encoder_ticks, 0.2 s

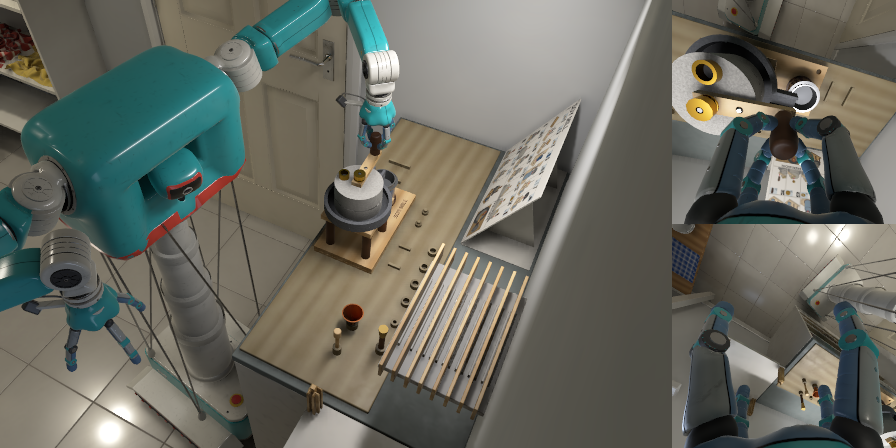R joints 65 91 -38 124 -67 104 144, 328 -360 372, 0 0 -100, 0 100 0, 126, tips 0 -73 123, 72 0 123, 0 72 123, -72 0 123. L joints 89 99 -86 122 -76 82 -161, 355 412 291, 0 1 -100, -94 35 0, 23, tips 0 18 123, 18 0 123, 0 -19 123, -18 0 123. Torso joints 591. Base. Camera 952 -543 1279, -39 52 -76, 79 61 1
2793,3087,1621,3459,1283,3229,3682,126,0,-73,123,72,0,123,0,72,123,-72,0,123,3060,3178,1074,3432,1186,2980,213,23,0,18,123,18,0,123,0,-19,123,-18,0,123,591,0,0,2048

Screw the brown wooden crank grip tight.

2793,3087,1621,3459,1283,3229,3682,126,0,-73,123,72,0,123,0,72,123,-72,0,123,3059,3179,1075,3431,1187,2982,201,26,0,20,123,20,0,123,0,-21,123,-20,0,123,591,0,0,2048
